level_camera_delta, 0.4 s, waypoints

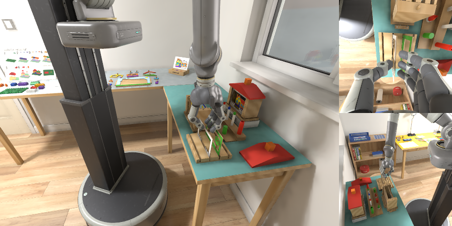R 146 371 524, 12 99 2, 98 -12 16, 12, tips 0 -19 176, 30 17 178, 0 17 178, -30 17 178. Base. Camera 500, 0 52 86, 100 0 0

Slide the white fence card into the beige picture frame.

R500506500500500501500t500499500i500500500m500500500r500500500 B500500500
